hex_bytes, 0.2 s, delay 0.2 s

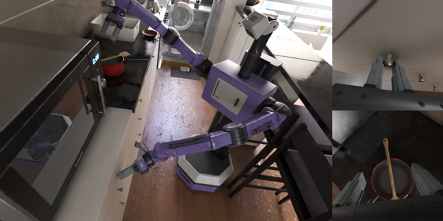R -286 439 1041, -40 82 -42, -72 0 69, 94. L -108 791 373, -82 41 -40, 4 74 67, 21. Camera 856, 8 69 72, 99 -12 0

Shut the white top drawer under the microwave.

7FE8017FF80080080100081780281C800801800FFF
